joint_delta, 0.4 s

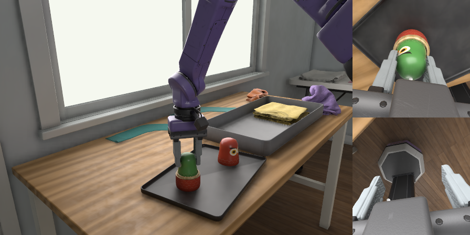R joints 152 45 45 125 -27 -88 83, 388 -172 291, 0 0 -100, 0 -100 0, 94. L joints 136 12 -13 105 9 -33 -20, 468 371 82, 0 0 -100, -17 -98 0, 44. Torso joints 732. Base. Camera -165 623 418, 90 -32 -30, -34 -94 -2

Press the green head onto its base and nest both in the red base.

L501500500502500501499518
